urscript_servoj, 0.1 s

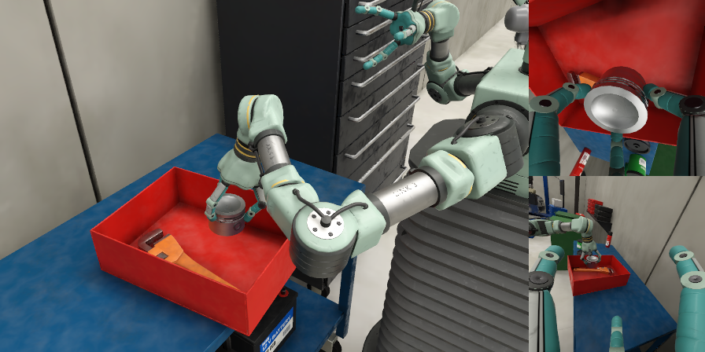R joints 53 36 -9 139 -116 78 -81, 403 -71 420, 38 92 -7, 88 -38 -27, 142, tips 0 -82 147, 71 41 147, -71 41 147. L joints 65 69 -50 113 113 -124 105, 479 439 167, 30 15 -94, -85 -41 -34, 73, tips 0 46 146, 39 -23 146, -36 -21 146. Torso joints 307. Camera -64 1029 767, 50 -67 -54, -81 -59 -2
servoj([0.9249, 0.6304, -0.1559, 2.4267, -2.0261, 1.3563, -1.4088]) # right
rq_move(0) # right
set_thumb([0.000, -0.082, 0.147]) # right
set_index([0.071, 0.041, 0.147]) # right
set_middle([-0.071, 0.041, 0.147]) # right
servoj([1.1337, 1.2119, -0.8724, 1.9740, 1.9765, -2.1663, 1.8371]) # left
rq_move(124) # left
set_thumb([0.000, 0.046, 0.146]) # left
set_index([0.039, -0.023, 0.146]) # left
set_middle([-0.036, -0.021, 0.146]) # left
set_torso([0.307])

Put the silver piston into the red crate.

servoj([0.9196, 1.2257, -0.8481, 1.9831, 1.7296, -1.9409, 1.7376]) # left
rq_move(150) # left
set_thumb([0.000, 0.015, 0.137]) # left
set_index([-0.005, 0.001, 0.125]) # left
set_middle([0.006, -0.003, 0.125]) # left
